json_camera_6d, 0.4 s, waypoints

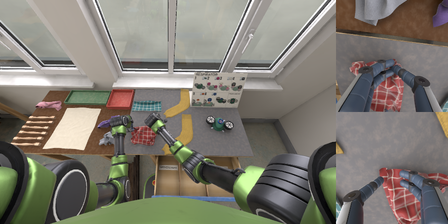R -89 117 942, 0 56 83, -6 83 -56, 34, tips 0 -26 146, 12 25 147, -12 25 147. L -281 132 928, 4 58 82, -1 -82 58, 0, tips 0 7 144, 12 -4 146, -12 -2 146. Base. Head 0 57. Camera 1651, 0 -54 -84
{"right": {"position": [-0.089, 0.117, 0.942], "rotation": [0.998, 0.053, -0.033, -0.062, 0.829, -0.556], "gripper": 0.034, "thumb": [0.000, -0.026, 0.146], "index": [0.012, 0.025, 0.147], "middle": [-0.012, 0.025, 0.147]}, "left": {"position": [-0.281, 0.132, 0.928], "rotation": [-0.999, 0.025, 0.026, -0.005, -0.817, 0.576], "gripper": 0.000, "thumb": [0.000, 0.007, 0.144], "index": [0.012, -0.004, 0.146], "middle": [-0.012, -0.002, 0.146]}, "base": [0.000, 0.000, 0.000], "head": [0.002, 0.999]}

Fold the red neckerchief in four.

{"right": {"position": [-0.088, 0.124, 0.952], "rotation": [0.998, 0.052, -0.033, -0.062, 0.829, -0.556], "gripper": 0.034, "thumb": [0.000, -0.027, 0.145], "index": [0.012, 0.025, 0.146], "middle": [-0.012, 0.025, 0.147]}, "left": {"position": [-0.281, 0.132, 0.928], "rotation": [-0.999, 0.025, 0.027, -0.005, -0.817, 0.576], "gripper": 0.000, "thumb": [0.000, -0.018, 0.129], "index": [0.012, 0.016, 0.135], "middle": [-0.012, 0.017, 0.135]}, "base": [0.000, 0.000, 0.000], "head": [0.002, 0.999]}
